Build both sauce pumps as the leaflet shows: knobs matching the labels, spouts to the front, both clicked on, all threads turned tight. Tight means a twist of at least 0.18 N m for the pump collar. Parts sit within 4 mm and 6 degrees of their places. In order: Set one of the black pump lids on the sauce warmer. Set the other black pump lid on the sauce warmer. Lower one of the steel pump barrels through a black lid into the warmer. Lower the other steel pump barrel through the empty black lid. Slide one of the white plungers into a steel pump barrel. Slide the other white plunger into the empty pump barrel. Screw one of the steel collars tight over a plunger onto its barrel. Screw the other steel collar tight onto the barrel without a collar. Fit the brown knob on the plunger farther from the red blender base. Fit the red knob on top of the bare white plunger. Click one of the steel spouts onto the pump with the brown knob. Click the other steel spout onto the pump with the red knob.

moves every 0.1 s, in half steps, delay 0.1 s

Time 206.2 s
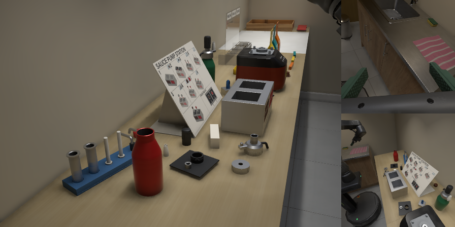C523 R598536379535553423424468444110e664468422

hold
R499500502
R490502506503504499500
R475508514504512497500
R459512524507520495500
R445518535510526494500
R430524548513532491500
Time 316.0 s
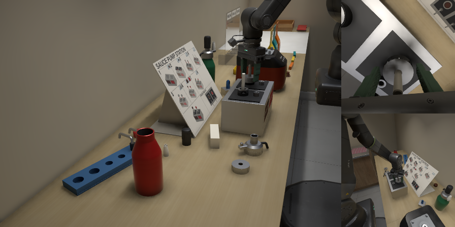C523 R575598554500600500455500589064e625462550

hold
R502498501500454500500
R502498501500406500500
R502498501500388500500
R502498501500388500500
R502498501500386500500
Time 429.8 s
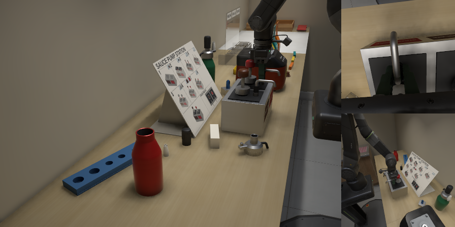C523 R586598549504600499460500408016e608457516

R501498498
R501504498
R501508498500500500513
hold
hold
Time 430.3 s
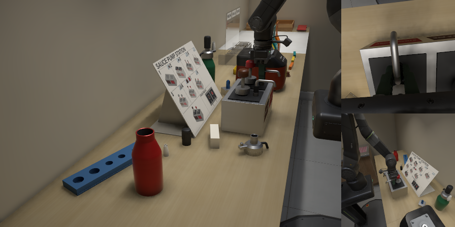C523 R586599549503600499460500408016e607457516

hold
hold
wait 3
R502486501500500500508
R502470501500500500521
R501456498
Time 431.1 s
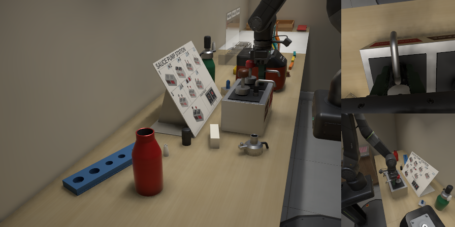C523 R586598549504600498460500408029e608457516

R502448496500500500537
R504438497
R508432497500500500523
R513424495
R514418494500500500517
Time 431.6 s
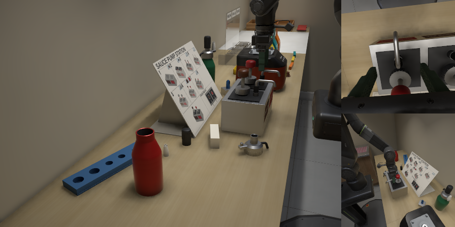C523 R586584549504600499460500408086e622452507

R517418493
R515426492500500500506
R512444495
R508464497
R503482499
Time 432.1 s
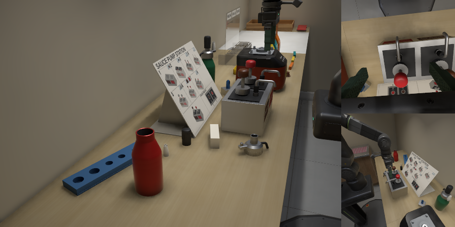C523 R590564547503600499460500408110e640448496

hold
hold
hold
hold
hold
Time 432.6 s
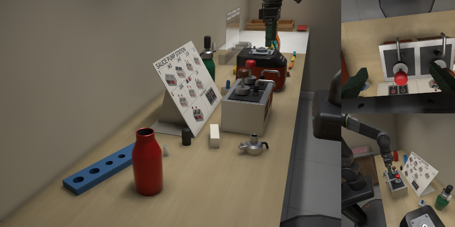C523 R591562547503600499460500408110e641448495

hold
hold
hold
hold
hold
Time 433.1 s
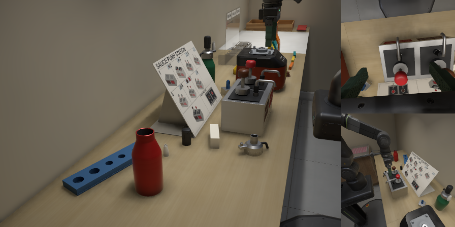C523 R591562547503600499460500408110e641448495

done
